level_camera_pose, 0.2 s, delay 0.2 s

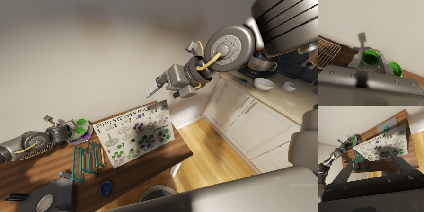R 16 235 273, -56 77 29, 80 42 42, 110. L -602 592 389, -51 57 64, 78 0 62, 46. Base. Camera 1536, 0 73 68, 100 0 0
R504559318444577529580542542110 L349648347449557564578500562046 B500500500

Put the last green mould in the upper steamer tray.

L350649347449557564578500562061
